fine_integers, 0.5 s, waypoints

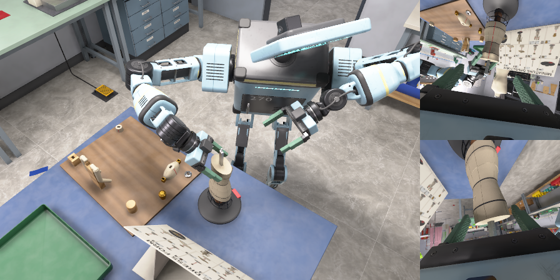R 533 -186 258, 8 74 -67, -99 11 0, 91. L 449 -19 333, 40 -79 -47, 89 45 -1, 110. Base. Camera 1129 -148 1092, -64 -8 -76, -12 99 0
53348,-18591,25786,-16181,18085,7215,9137,44892,-1914,33284,11119,18179,-6764,11000,0,0,0

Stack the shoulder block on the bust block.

52586,-23167,29222,-16042,18070,7209,7137,44921,-1840,33252,11140,18179,-6780,11000,-10,11,0
